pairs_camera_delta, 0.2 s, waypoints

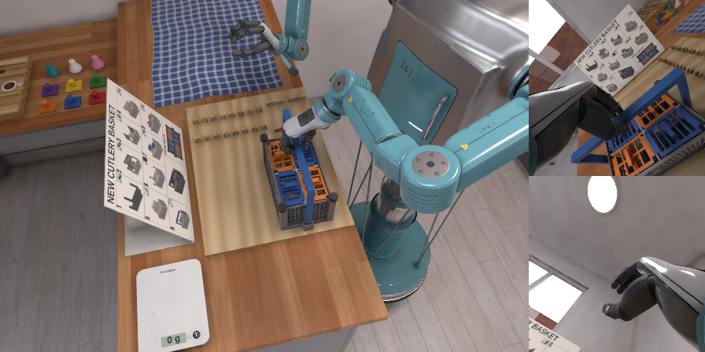R -78 -356 1107, -88 41 -23, -5 -56 -83, 33, tips 15 23 124, 21 70 125, 4 71 126. L 84 -74 1034, 2 55 84, 98 -18 9, 13, tips 16 -33 124, 22 -60 125, 5 -61 125. Base. Camera 1027, -5 -56 -83

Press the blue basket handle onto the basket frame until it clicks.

R: position x=+0 y=+0 z=+0 grip=-1 thumb thumb_x=+0 thumb_y=+0 thumb_z=+0 index index_x=+0 index_y=-1 index_z=+0 middle middle_x=+0 middle_y=+0 middle_z=+0 | L: position x=+0 y=+0 z=+0 rotation rx=+0.0 ry=-0.1 rz=+0.1 grip=-12 thumb thumb_x=+1 thumb_y=-18 thumb_z=-6 index index_x=-1 index_y=+11 index_z=-5 middle middle_x=+0 middle_y=+7 middle_z=-3 | base forward=+0 left=+0 turn_left=+0.0
